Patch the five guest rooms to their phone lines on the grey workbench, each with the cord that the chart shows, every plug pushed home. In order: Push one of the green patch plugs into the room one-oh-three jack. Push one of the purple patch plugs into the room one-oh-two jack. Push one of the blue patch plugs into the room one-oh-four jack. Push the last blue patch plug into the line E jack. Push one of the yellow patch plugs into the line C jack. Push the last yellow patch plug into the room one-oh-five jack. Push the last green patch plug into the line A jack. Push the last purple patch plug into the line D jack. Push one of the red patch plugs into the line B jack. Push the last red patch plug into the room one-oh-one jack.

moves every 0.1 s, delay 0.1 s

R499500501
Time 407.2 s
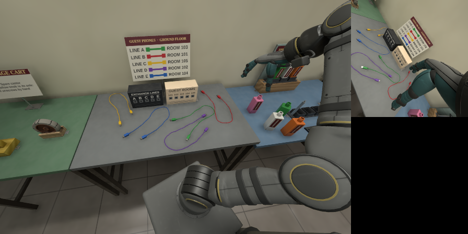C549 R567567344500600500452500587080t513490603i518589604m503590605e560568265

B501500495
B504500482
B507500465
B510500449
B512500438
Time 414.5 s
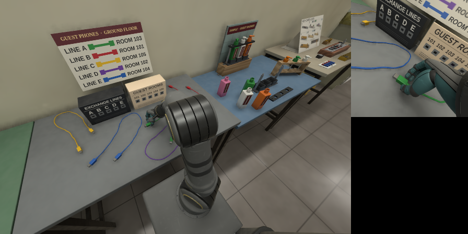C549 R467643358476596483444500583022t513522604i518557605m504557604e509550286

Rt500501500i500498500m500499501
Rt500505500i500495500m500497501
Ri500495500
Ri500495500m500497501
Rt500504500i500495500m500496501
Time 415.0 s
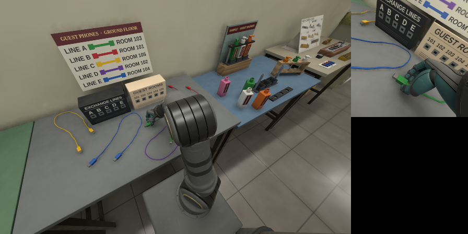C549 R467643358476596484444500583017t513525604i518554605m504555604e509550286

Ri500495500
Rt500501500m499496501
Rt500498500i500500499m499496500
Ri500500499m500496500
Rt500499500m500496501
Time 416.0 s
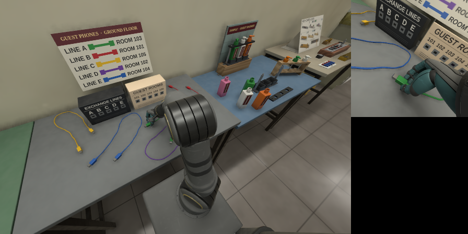C549 R467643358476596484444500583011t513524604i518551605m504547604e509550286

Rt502518494i499490496m500496498
Rt501516495
Ri500489496m500495498
hold
hold
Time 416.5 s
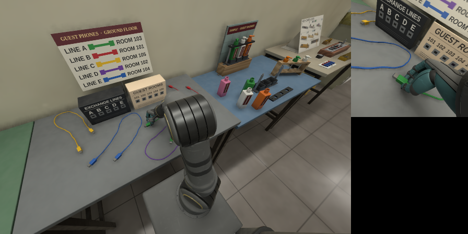C549 R467643358476596484444500583008t513527604i518550605m503547604e509550286

R502490504500503500500
R503479508500507500500
R504468513500513500500t501513496i499492498m500496499
R505465515500518500500t501511497i499494498
R505468516500522500500
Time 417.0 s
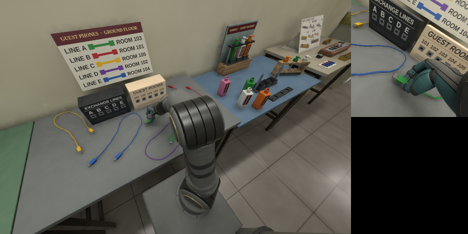C549 R468637360475596485451500587008t512527604i519550605m503547605e512549284

R505474516500525500500
R504480516500526500500
R503485516500526501500
R503489515501526501500
R503492514500526501500
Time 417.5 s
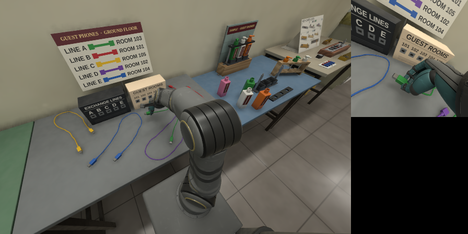C549 R469628366471596494481501598009t512527604i518550605m503547605e517548280

R503494513501527500500
R503495513501527500500
R504496513501527500500
R504497513501527500500
R503498513500527500500
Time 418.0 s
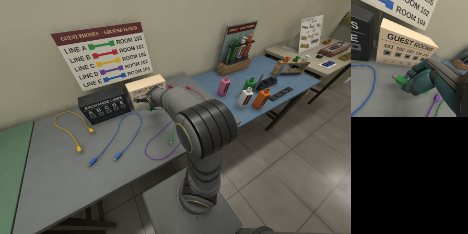C549 R471626372471596505520500598009t512527604i518550605m503547605e514548280

R503500513500526500500
R502500513500526500500
R502501513501526500500e467509502
R502501513501526500500
R501501514501526500500
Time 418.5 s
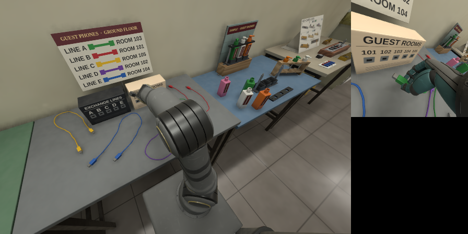C549 R472626376474596514549500587009t512527604i518550605m503547605e506550281

R501501515500526500500
R499502516500526500500
R498503518500526500500
R496505519500524500500
R494507521500520500500t501513496i499492497m501495498
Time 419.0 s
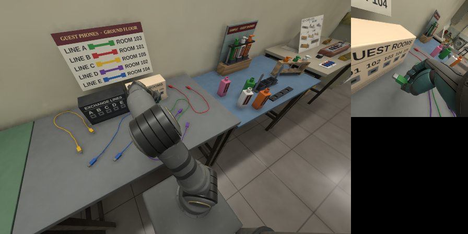C549 R472626383481596523577500564009t512527604i518550605m503547605e492556284

R492509522500516500500t502514495i499491496m501495497
R493508517t502516494i499490496m501494497
R496505510500505500500
hold
R500500501t501510497i499494498m500497498
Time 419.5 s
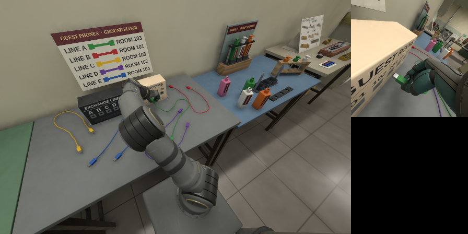C549 R470629389485596525587500550008t513527604i518549605m504546604e483564291

hold
hold
R500500503
R499500506
R498500507
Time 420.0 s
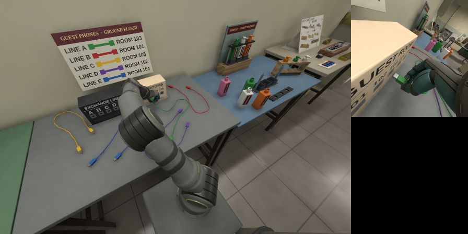C549 R469629390485596526587500550009t513527604i517550605m504547604e482565292

R497500507
R497500506
R498500506
hold
Rt502511497i500493498m500496499
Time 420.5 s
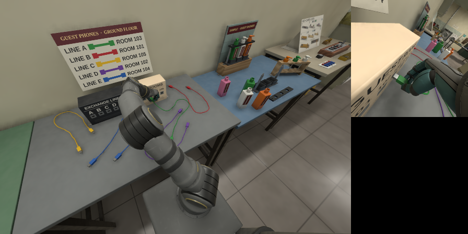C549 R468629392486596525587500550009t512527604i517550605m504547604e481566293

R498500503t503513496i500492497m500495498
Rt503515495i500491496m500494497
Ri500490496m500493497
hold
R499500501t504515495
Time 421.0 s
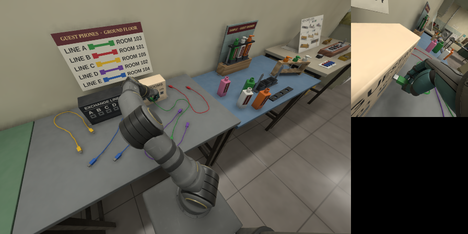C549 R468629392486596525587500550008t511527604i518549604m503547604e481567294

R500500498
R502500495
R502500495
Rt503513496i499492498m501495498
Rt502511497i499494498m501496498
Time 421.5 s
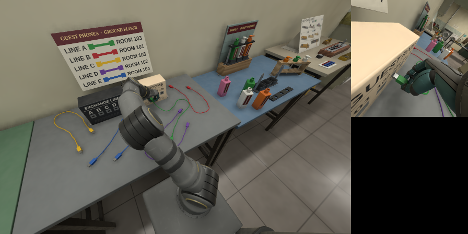C549 R469629391485596526587500550008t513527604i518549605m503546604e482565292

hold
hold
Rm500497499
hold
R502499501
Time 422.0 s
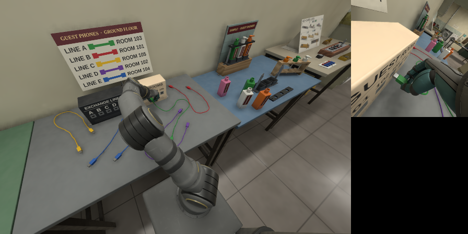C549 R469629390485596526587500550009t513527604i517550605m504546605e482565292

hold
hold
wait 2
R500499500
R499500500
R498500501t500511497m500496498
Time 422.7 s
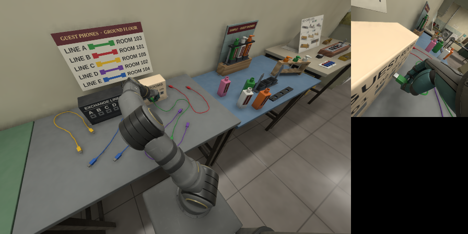C549 R469629391485596526587500550009t513527604i517550605m504547605e482565292

R498500503
R498500505
R498500506
hold
Ri500493498
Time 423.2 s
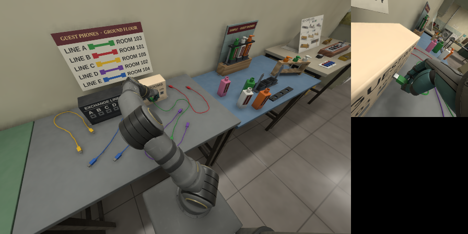C549 R468629392486596525587500550009t512527604i517550605m504547605e481566293

Rt503513495i500492497m500494497
Rt503515495i500491497
Rt504516495
hold
hold
R500500498
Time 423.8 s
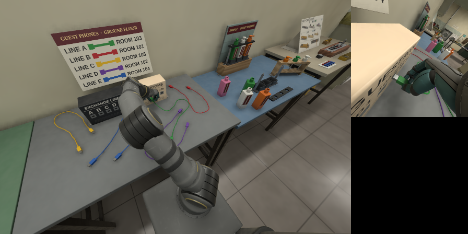C549 R468629392486596525587500550008t511527604i518549605m503547605e481566294

R502500495
R503500495
Rt503513496i499492497
Rt502510497i499493498m501495498
hold
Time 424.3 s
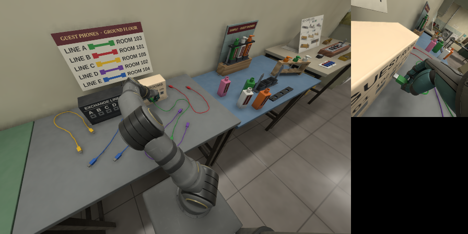C549 R469629390485596526587500550008t513527604i517550605m503546604e482565292

Rm500496498
R500499500t500510497
hold
R501499501
R501500502
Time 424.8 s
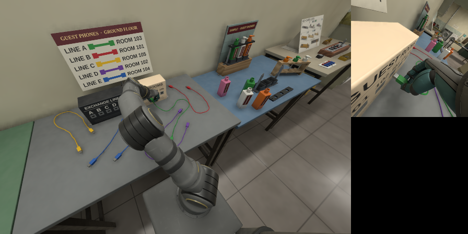C549 R469629390485596526587500550008t513527604i517550605m503546604e482565292

R500500503
R499500504
R498500505
R498500506
hold
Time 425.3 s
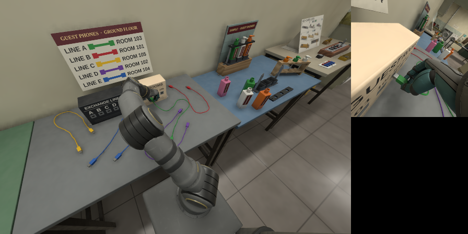C549 R468629391485596526587500550008t513527604i517550605m503546604e482566293

hold
Rt501511496i500492497
Rt501513496
Rt501515495i500490496m501495498
Rt502516495
R499500502t502520493i500487495m501493497
